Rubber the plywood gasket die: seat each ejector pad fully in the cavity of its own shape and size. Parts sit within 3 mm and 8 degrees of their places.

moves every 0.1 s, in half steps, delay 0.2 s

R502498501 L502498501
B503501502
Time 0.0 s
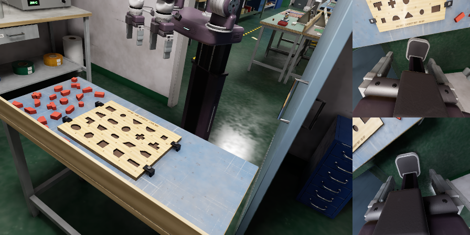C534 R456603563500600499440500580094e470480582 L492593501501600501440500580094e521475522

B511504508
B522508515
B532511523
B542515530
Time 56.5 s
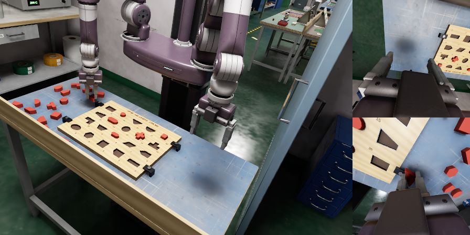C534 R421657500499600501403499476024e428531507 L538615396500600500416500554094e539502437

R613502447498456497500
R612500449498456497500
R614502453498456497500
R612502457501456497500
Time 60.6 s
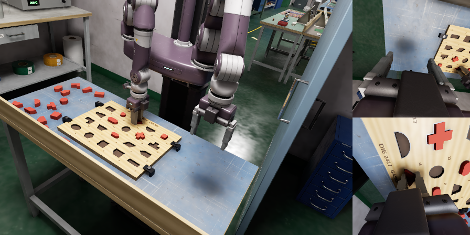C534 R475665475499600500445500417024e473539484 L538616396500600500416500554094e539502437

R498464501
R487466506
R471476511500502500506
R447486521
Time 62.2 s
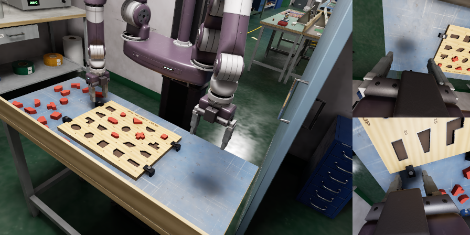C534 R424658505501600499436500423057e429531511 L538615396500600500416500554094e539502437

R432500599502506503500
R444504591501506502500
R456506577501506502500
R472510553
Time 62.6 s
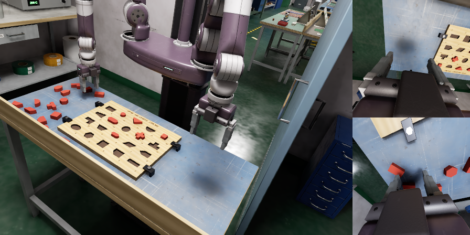C534 R408658525501600499433500426060e416532528 L538615396500600500416500554094e539502437

R482510532
R491506515
hold
hold
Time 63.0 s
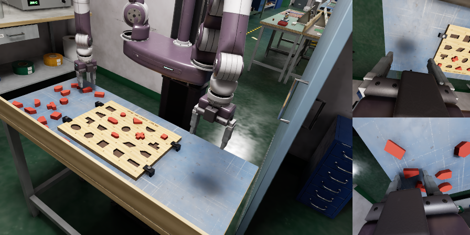C534 R401660537500600499431499427060e410534538 L538615396500600500416500554094e539502437

hold
hold
hold
hold
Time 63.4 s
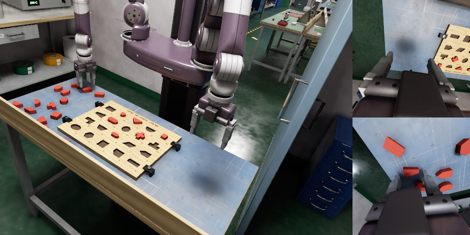C534 R401660537500600500431500427060e410534538 L538615396500600500416500554094e539502437

hold
R502498499
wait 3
R502514499500502500500
R503526498
R502530499
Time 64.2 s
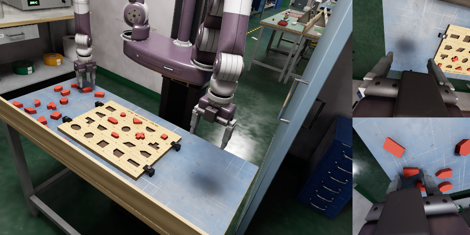C534 R401660537500600500431500427060e410534538 L538615396500600500416500554094e539502437

R500528500500500500493
R500520500
R500508500500500500460
R501500502500500500460
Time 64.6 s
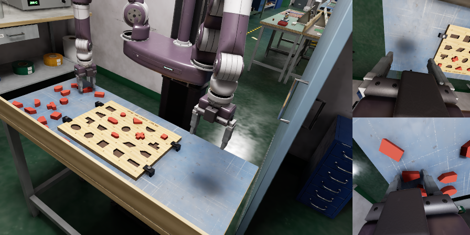C534 R401666537500600500431500428060e410540537 L538615396500600500416500554094e539502437

R501500502501500502490
R501500502501500502490
R500496500500500500490
R500478500499500498490
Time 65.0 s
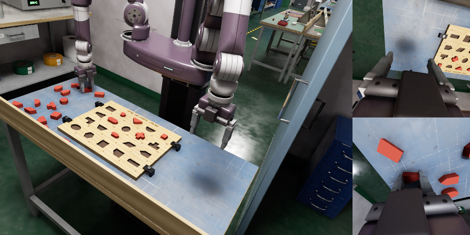C534 R401668537500600500431500428042e410541537 L538615396500600500416500554094e539502437

R502460499498502501500
R508456490500510500500
R519462477500520500500
R531472455500538500500
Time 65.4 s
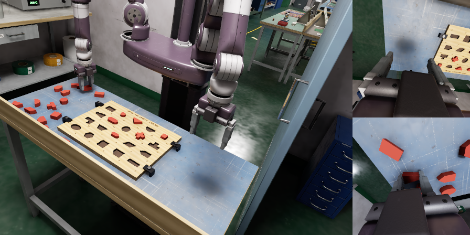C534 R401663536500600500430500428041e410537537 L537615396500600500416500554094e539502437

R543482433500554500500
R552492414499564498500
R561496401499570498500
R565498396497572499500
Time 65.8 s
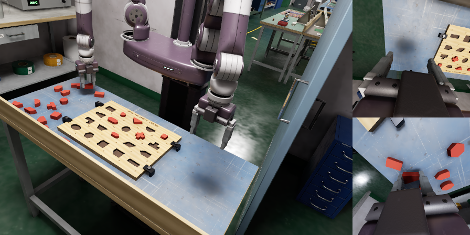C534 R407657527499600501414500449041e416531529 L538615396500600500416500554094e539502437

R566500393498574501500
R566502393497574499500
R563502397499572498500
R554506412503566501500
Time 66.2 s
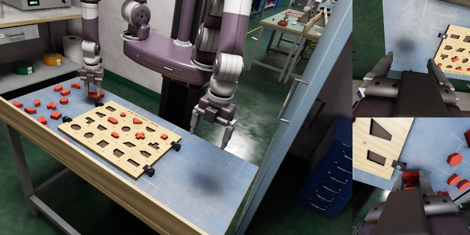C534 R419657505499600501400499498041e428531511 L538615396500600500416500554094e539502437

R546510429509558499500e527510415 Le498500501
R534512456511542498500e511514427
R520512476511524498500e505516447
R508508490506512499500e500512474
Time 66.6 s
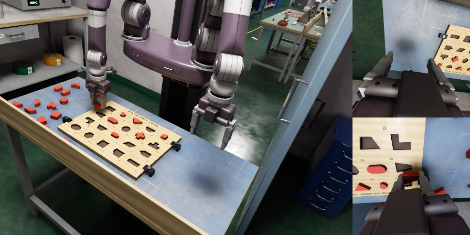C534 R431658486499600505410497544041e437532494 L538615396500600500416500554094e539502437

R504504500502504499500e498506489
Re499502498
hold
R498498501
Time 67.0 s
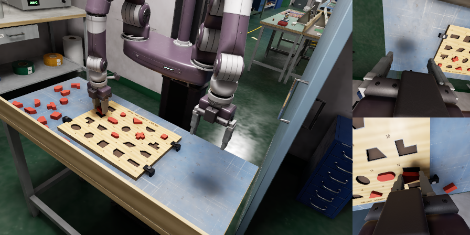C534 R434660482501599510416496554041e438534487 L538615396500600500416500554094e539502437

hold
hold
hold
hold
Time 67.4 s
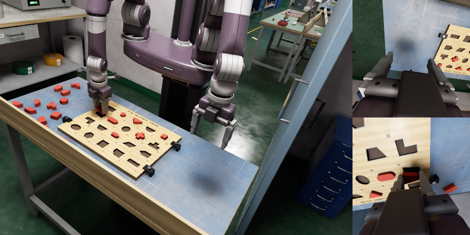C534 R434660482501600510416496554041e438534487 L538615396500600500416500554094e539502438

hold
R499498503
R498498504
hold
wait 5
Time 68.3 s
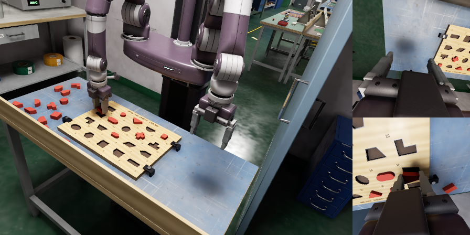C534 R434660483501600510416496554041e437534487 L538615396500600500416500554094e539502437

R496508500
R493518500
R493516500
R496510500
R499504498
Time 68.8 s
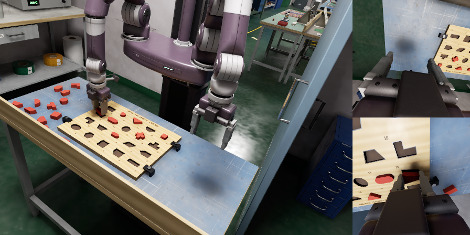C534 R433662482501599510416496554041e436536487 L538615396500600500416500554094e539502437

R499502498
R499504498
R498506501497500502500
R499510503488500503500
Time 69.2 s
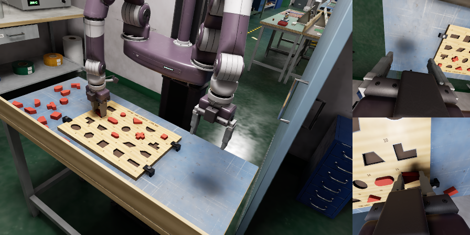C534 R432663482501599510416496554041e436537486 L538615396500600500416500554094e539502438

R500514504480500503500
R500514504485500502500
hold
hold
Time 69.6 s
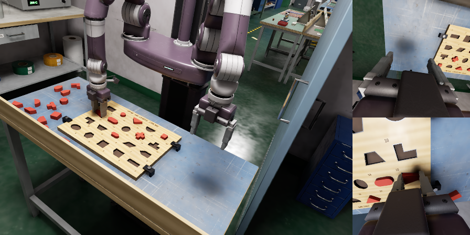C534 R432664482501600500416501554042e435538488 L538615396500600500416500554094e539502437

hold
hold
hold
hold
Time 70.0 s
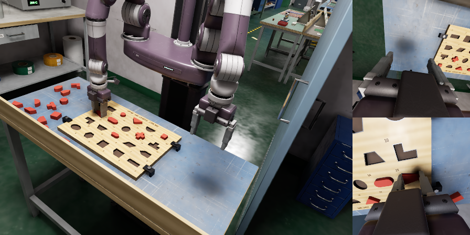C534 R432665482500600499416501554041e436539490 L538616396500600500416500554094e539502437

R500502504503500501514
R500496504
R499480503
R498462504
R487466510
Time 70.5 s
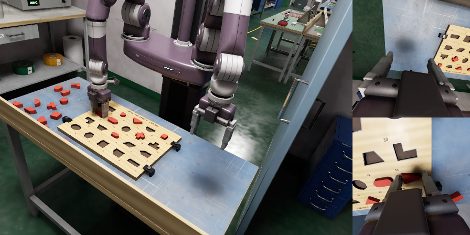C534 R432665482500600500416500554055e436539490 L538615396500600500416500554094e539502437

R475478520500502500493
R454488536500504500500
R433492551500504500496
R413494565500504500500
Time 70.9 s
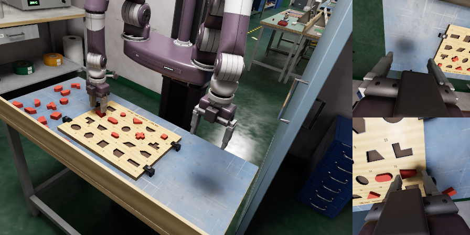C534 R430659484500600500416500554049e434533492 L538615396500600500416500554094e539502438

R401496575500506500496
R394498580500506500500
R392498581501506502497
R391500579501506502500
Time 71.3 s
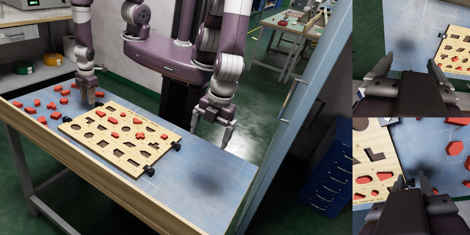C534 R413658497501600499418501557041e418531502 L538615396500600500416500554094e539502437

R392500576
R409502566503504501500
R427504552504504502500
R445506536502504503500
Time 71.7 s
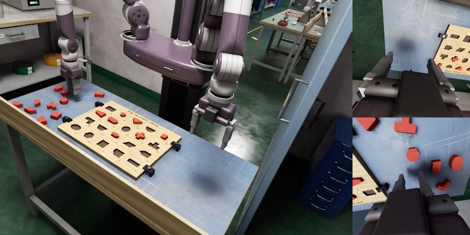C534 R391658513501600499420501560038e397532516 L538615396500600500416500554094e539502437

R463506523
R480506513
R490502506
hold
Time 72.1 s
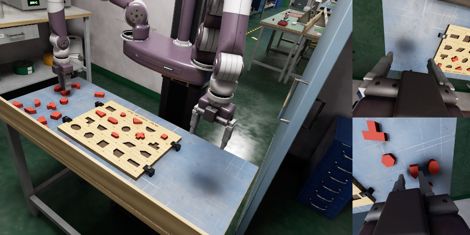C534 R380660522500600500422500562038e388534524 L538615396500600500416500554094e539502437

hold
hold
hold
hold
hold
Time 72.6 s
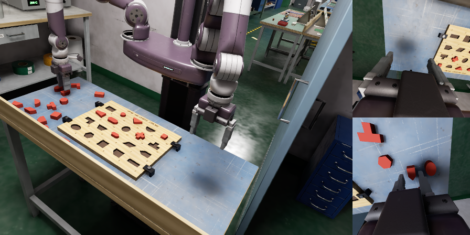C534 R378660522500600500422500562038e388534524 L538615396500600500416500554094e539502437

hold
R502498499
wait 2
R501500502
R499512503
R499526503501502502500
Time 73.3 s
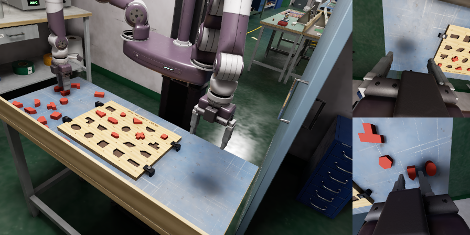C534 R378660522500600500422500562038e388534524 L538615396500600500416500554094e539502437

R501532502
R501528502501500502493
R501516502
R501506502498500501466
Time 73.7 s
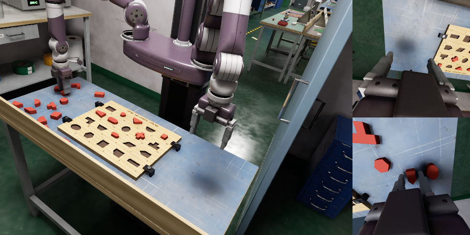C534 R378666522499600501422499563038e388539524 L537615396500600500416500554094e539502437

hold
R501500502
hold
R501498502
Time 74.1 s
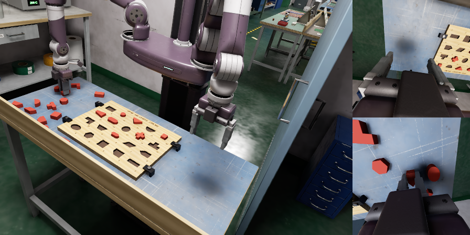C534 R378667522499600500422499563021e388541524 L538615396500600500416500554094e539502437

R501480502
R502460499
R514454492500496500500
R528460480502488499500
R548472463502478499500
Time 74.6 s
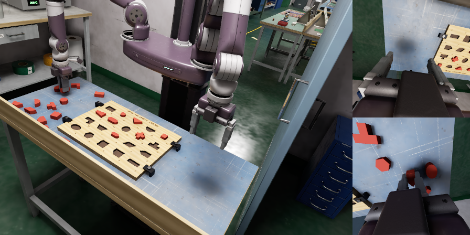C534 R378662522499600500422499563021e389537524 L537615396500600500416500554094e539502437

R569482448499470498500
R586492433499464498500
R596496424499460498500
R603500420500458500500
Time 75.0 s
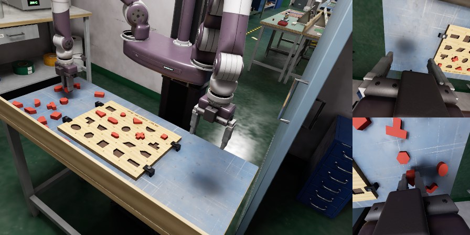C534 R389657513499600501412499548021e397531518 L538615396500600500416500554094e539502437

R605500419499458498500
R603502420499458498500
R600502419498458497500
R599502417498458497500
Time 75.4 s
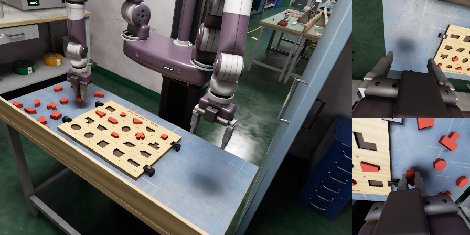C534 R409657495498600501402498520021e416531504 L538615396500600500416500554094e539502437

R599502417499458498500
R599502417499458498500
R602500418498458497500
R601500416498458497500
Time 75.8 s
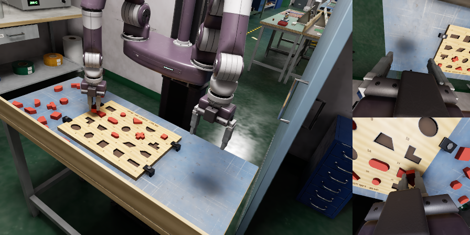C534 R430657478498600501401498490021e434531489 L538615396500600500416500554094e539502437

R598502418499460498500
R586502430499464498500
R574502440499468498500
R568504443499470498500
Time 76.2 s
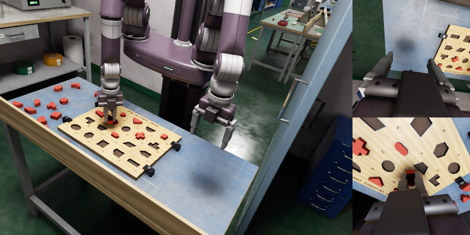C534 R451657460498600501408499462021e451531472 L538615396500600500416500554094e539502438

R580504436501468497500
R593502426500462496500
R600502419498458497500
R598502418499458498500
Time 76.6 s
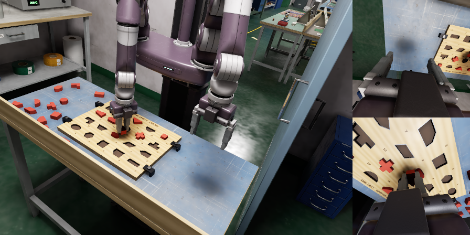C534 R467658447498600501419499441021e465533464 L538615396500600500416500554094e539502438

R582506428500462504500
R565508441501468509500
R543510459500478512500
R525510475500486512500
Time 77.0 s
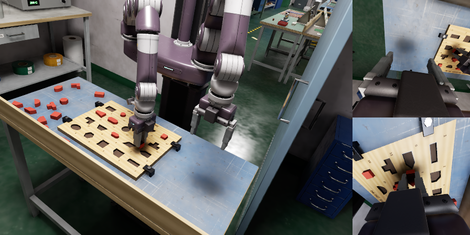C534 R486659431496600501439499421021e478540463 L538615396500600500416500554094e539502438

R511508491
hold
hold
R497498502500500500500
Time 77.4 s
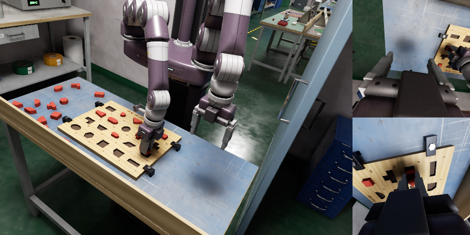C534 R491661426490599501446496416021e484547463 L538615396500600500416500554094e539501438

hold
hold
hold
hold
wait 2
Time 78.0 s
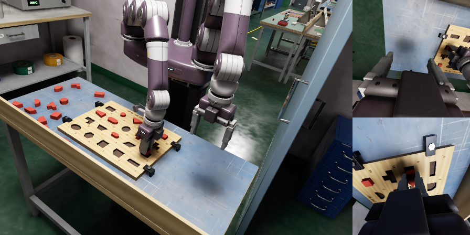C534 R491661426490599502447496416021e484547463 L538615396500600500416500554094e539502438

hold
R500498504
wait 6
R503502501
R504506500499502498500
R504508500
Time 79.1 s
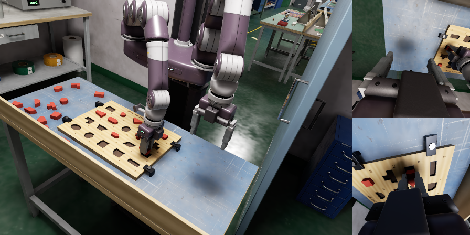C534 R491661426490599502446496416021e484547463 L538615396500600500416500554094e539502438

R503506501
R504504502
R504502502
R501502502
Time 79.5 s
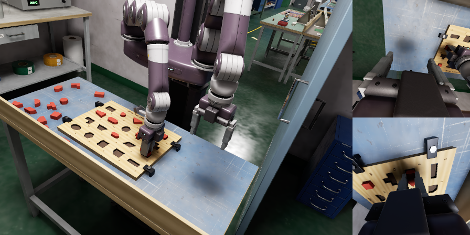C534 R492663426490600501446496416021e485548463 L538615396500600500416500554094e539502438

R501506502499500498500
R499510503498500489500
R497510502497500480500
R497504502498500485500
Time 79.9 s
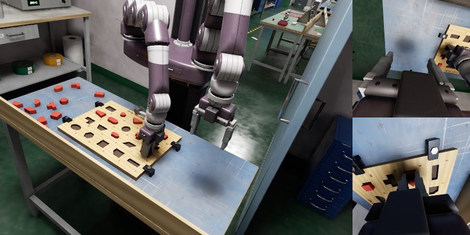C534 R492664426491600501446496416021e485550463 L538615396500600500416500554094e539502438

R497502502
hold
hold
R499500503499500498512
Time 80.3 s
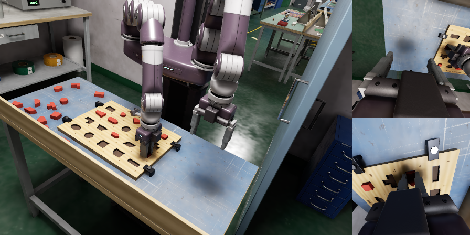C534 R492665425500600500445500416021e482549462 L538615396500600500416500554094e539502438

R499496503
R499480503
R498464504
R487466510500504500500
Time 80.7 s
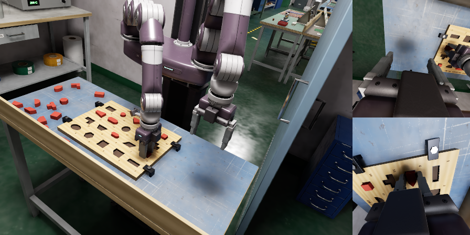C534 R492665425500600500445500416033e481549462 L538615396500600500416500554094e539502438

R472476515500510500503
R449484524500518500500
R427490534500526500500
R407494544500532500500
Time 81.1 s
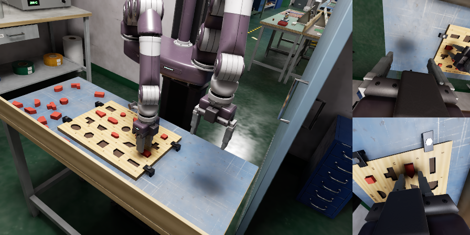C534 R488659427500600499441500419036e480542463 L538615396500600500416500554094e539502438

R395496551501536502503
R389498552501536502500
R387500553501536502500
R387500553500536500500
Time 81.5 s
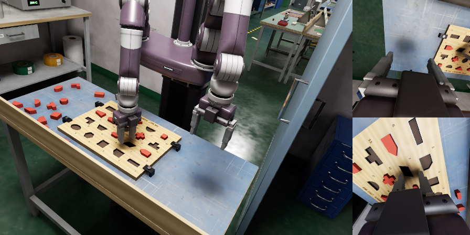C534 R468658436500600499424500435039e468536463 L538615396500600500416500554094e539502438

R387498553500536500503
R387498553501538502500
R387498553503538501500
R386498552501536502500
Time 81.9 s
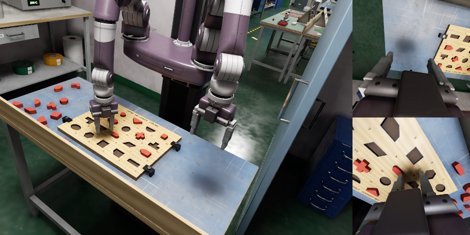C534 R444658447501600499410500457042e449533465 L538615396500600500416500554094e539502438

R386500552501536502503
R387500553501536502500
R386500552500536500500
R386500552500536500500
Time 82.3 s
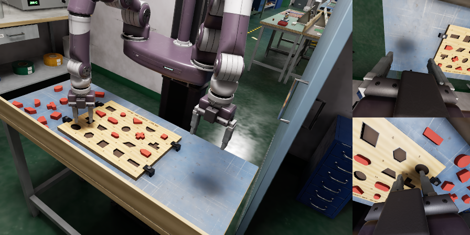C534 R420658457500600500401500483045e430533471 L538615396500600500416500554094e539502438

R388502551501536502500
R403504544501534502500
R419506536501530502503
R445510525501520502500
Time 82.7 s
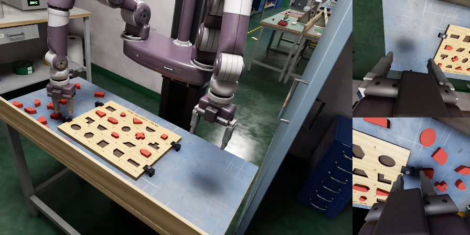C534 R400658466501600500400501506045e412534482 L538615396500600500416500554094e539502438

R467512516501512502500
R485508507
hold
hold
